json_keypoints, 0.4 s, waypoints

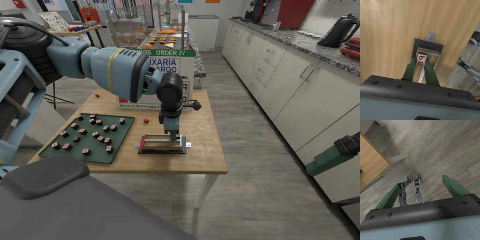R 400 -220 214, 0 0 -100, 0 -100 0, 110. L 474 179 55, 1 0 -100, -92 -40 -1, 25. Base. Camera 211 33 439, 64 29 -71, 41 -91 0
{"right": {"points": [400.5, -219.2, 334.5, 400.1, -154.5, 214.3, 400.2, -284.5, 214.6]}, "left": {"points": [472.8, 178.5, 175.4, 452.8, 170.0, 55.3, 494.2, 187.8, 55.6]}, "base": [0.0, 0.0, 0.000]}

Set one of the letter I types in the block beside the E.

{"right": {"points": [400.6, -219.4, 334.2, 400.3, -154.7, 214.1, 400.4, -284.7, 214.4]}, "left": {"points": [471.6, 185.8, 196.8, 452.2, 176.6, 76.6, 492.9, 195.9, 77.0]}}
